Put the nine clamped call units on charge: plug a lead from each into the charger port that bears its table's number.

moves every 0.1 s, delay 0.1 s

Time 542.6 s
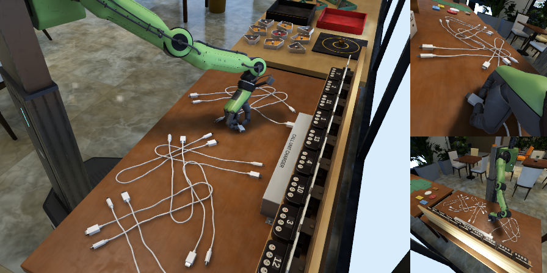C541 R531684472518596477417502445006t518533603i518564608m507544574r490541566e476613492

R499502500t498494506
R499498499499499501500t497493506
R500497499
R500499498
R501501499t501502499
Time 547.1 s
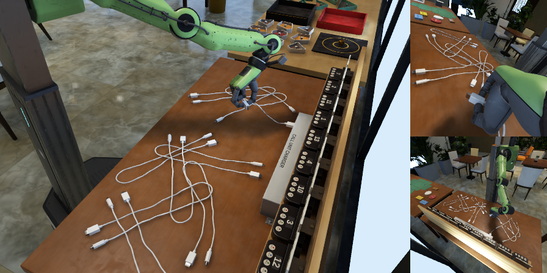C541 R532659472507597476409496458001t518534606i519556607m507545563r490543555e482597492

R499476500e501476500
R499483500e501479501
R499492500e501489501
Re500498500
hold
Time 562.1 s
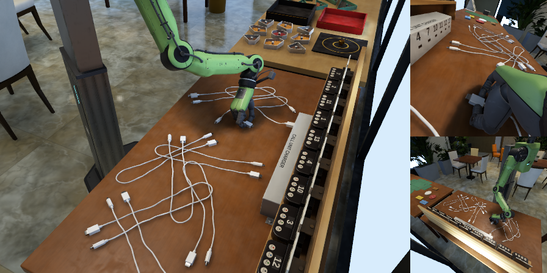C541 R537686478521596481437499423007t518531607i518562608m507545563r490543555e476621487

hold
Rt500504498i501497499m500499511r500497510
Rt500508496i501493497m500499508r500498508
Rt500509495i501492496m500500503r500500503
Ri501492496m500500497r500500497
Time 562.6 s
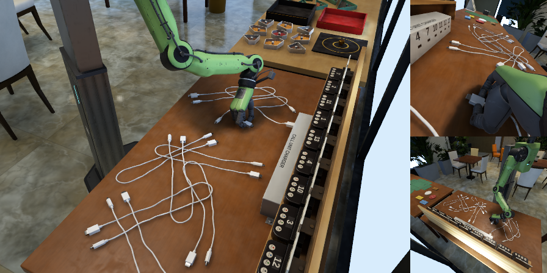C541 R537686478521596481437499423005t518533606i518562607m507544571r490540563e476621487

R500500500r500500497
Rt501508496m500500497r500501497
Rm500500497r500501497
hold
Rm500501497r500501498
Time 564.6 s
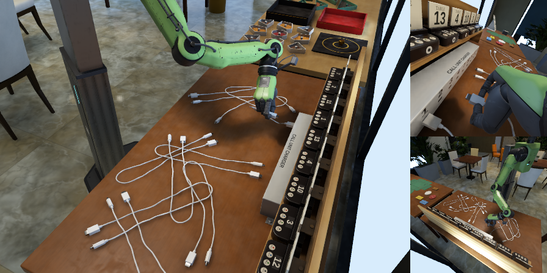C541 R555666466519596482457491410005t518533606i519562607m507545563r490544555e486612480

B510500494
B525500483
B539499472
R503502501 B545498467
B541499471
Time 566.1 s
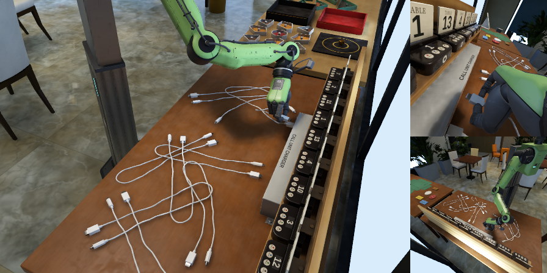C541 R564666462517596480448491415005t518533606i518562607m507545563r490544555e497612482

R501500501
R500501501
R490508504500500501500
R480517509501499502500
R485524507502497500500
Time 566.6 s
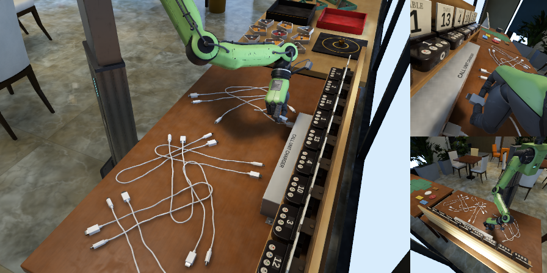C541 R563668462516597480449491415005t518533606i518562607m507545563r490544555e496612482

R498526500503496497500
R509522494503496496500
R515514493503498497500t500509496i502491496
R512506495t500511495i502489495
Rt501513493i503487493
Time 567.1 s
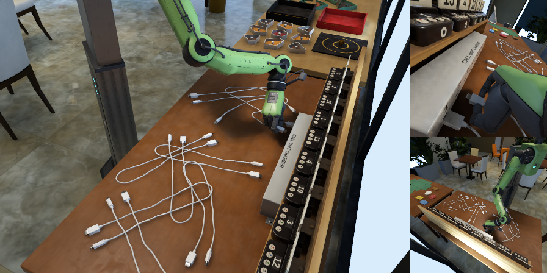C541 R563679462521597485453497412005t518533606i518562607m507545563r490544555e494615484

Ri502487493
Rt501508496i501491495m500501499
hold
Ri502492496
R501500500
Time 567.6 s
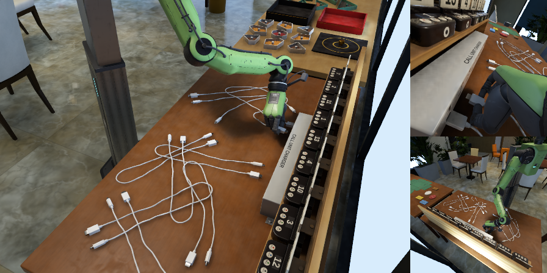C541 R564679462521597485453497412006t518532606i518561608m507546562r490544555e495614484

R503499499500499501500
R506499497501498501500
R507499496501498501500
R506499497
R505499498
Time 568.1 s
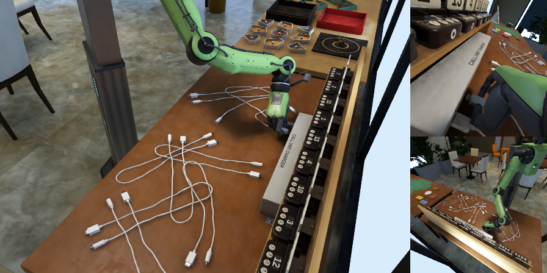C541 R566679460520597487455497411006t517533606i519561608m507546562r490544555e497614485

R505500498t502511495i501490494
R505500497501500501500t502512495i501489494
R505500497t502509496i501491495
Rt503511495i502489494
R503500498t503513494i502488493
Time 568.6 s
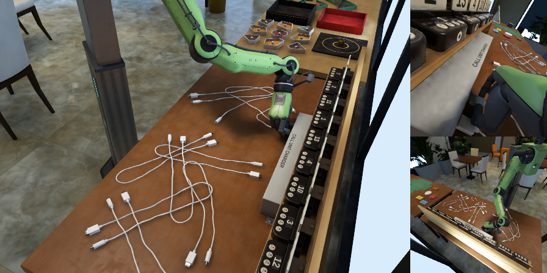C541 R568679460519597488455497411006t517533606i518562608m507546562r490544555e499613486

Rt504515493i503486492
Rt504516492i504484491
Rt504518490i504482489
hold
R504500498
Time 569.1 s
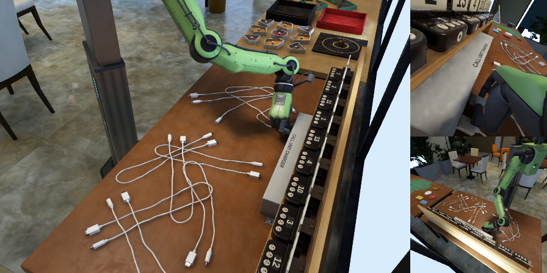C541 R568679460519597488455498411006t517533606i518561608m507546562r490544555e499613486

R505501497
R506501497
hold
R506500498500499499500
hold
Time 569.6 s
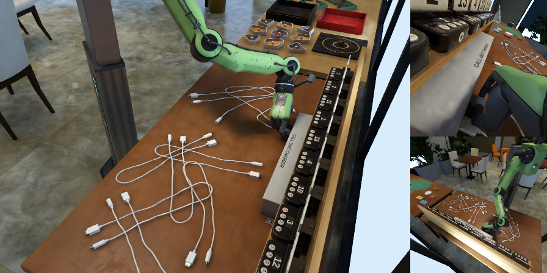C541 R569679459519597488455498411005t516533606i518562608m507546562r490544555e500612486

R504500498500500500500
hold
hold
Rt504512494i502488493
R503500498t501503499i501497499
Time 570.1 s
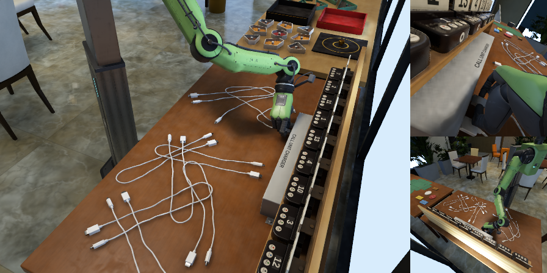C541 R569679459519597488455498411006t515533606i518562608m507546562r490544555e500612486

R502500499t500499500i500501500
Rt500497501i500502500
Rt500495501i499503500
R498501500
R493500502499500501500t501496500i500502500
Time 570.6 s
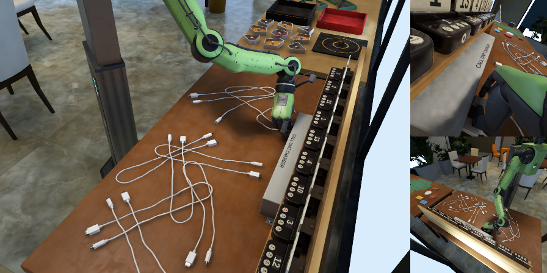C541 R570679459520597488455498411008t514532606i518564608m507546562r490544555e500612486

R488500504498500501500
R485500505t500497500
R485500505498500500500
R490499503t500500501m500500501r500499501
Rt501501500m500499505r500498505
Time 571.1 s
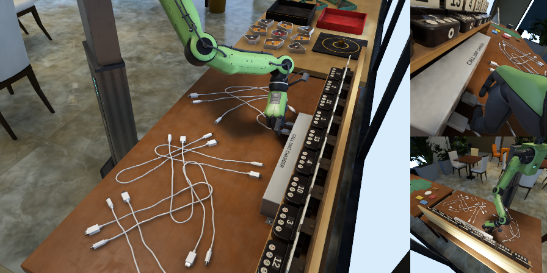C541 R564679461519597486456496411014t515527606i518566608m507546562r490544555e495614484

Rm500499506
Rm500498508r500499505
Rt501504500i500495500m499499508r500498507
R500502500t501505500
R500504499i501495499r500499504
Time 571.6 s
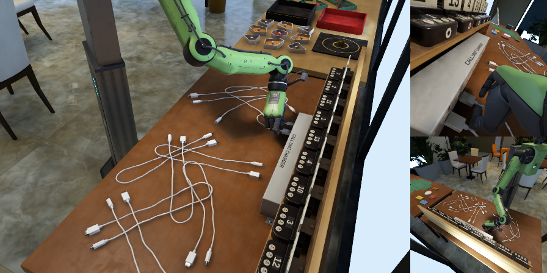C541 R564679461519597485455495411011t516529606i518565608m507543571r490541562e494614483

Ri501494499m500500501
hold
R501500500t500501500i500497500
R503500499t500502500
R504499499500500500500t500503500
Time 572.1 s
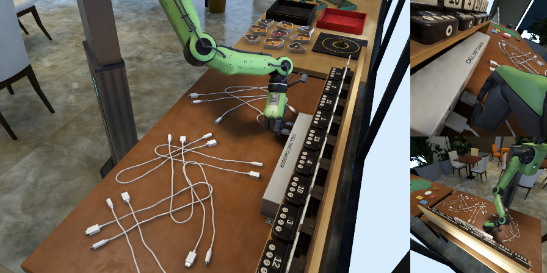C541 R564680461519597486455496411002t517533606i519558608m506543574r490540566e495614484

R504499500t500500499i500498499
R505498499500500500500t501503498i501495498m500500498r500500498
R507498499501500500500t502506497i502492496m500500497r500500497
R509497498t502507497i502491496m500500497
R510497498m500500497r500500497
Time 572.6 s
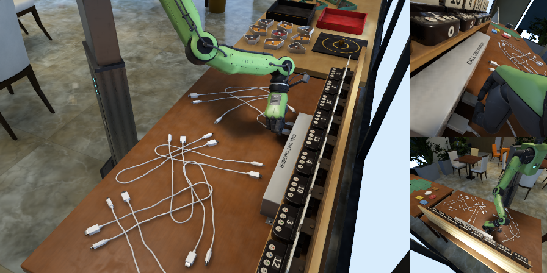C541 R564679460518597487455496411000t516536605i519557608m506543572r490540564e496614485

R510498498t502504498m500500497r500500497
R508499499t501503499i500495498m500500497
Rt501502500i500497499m500500497r500500497
Rt501501500m500500497
R506499498i501498500
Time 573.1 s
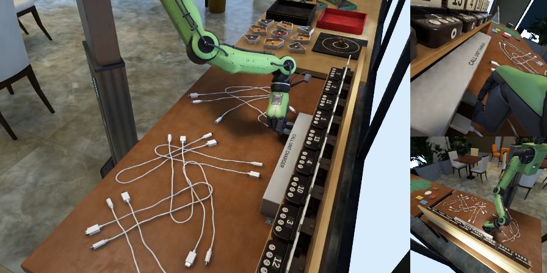C541 R565679460519597487455497411000t517537605i519555607m506543567r490540560e497613485

R504499499t500500499i500499500m500500501r500500501
R501499500t500499500i500501500m500500502r500500502
R500497501499500500500t500497500i500502499
R499493501t500496501i500503499
R498489502498500501500t500498500
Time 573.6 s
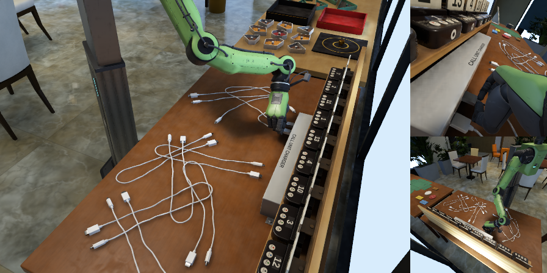C541 R565678461519597486455496411000t517536605i519557607m506543568r490540561e497614484

R496485502498500501500i499503500m500500501
R495480502497501502500t500500501i499502501m500500502r500500503
R497477501497503503500m500500502r500500504
R506480498499504502500t501499501m500500502r500500504
R515486494500504501500m500500502
